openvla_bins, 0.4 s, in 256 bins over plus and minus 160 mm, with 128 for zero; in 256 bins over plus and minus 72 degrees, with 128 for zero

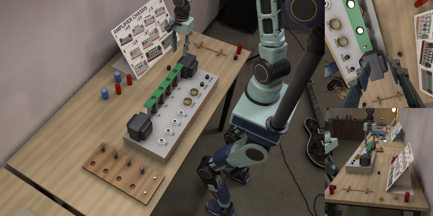R 85 -282 1468, 0 61 79, -85 -42 33, 45. Base. Camera 2040, 0 -62 -79

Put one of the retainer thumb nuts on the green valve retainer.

128 128 128 128 128 128 84 135 76 128
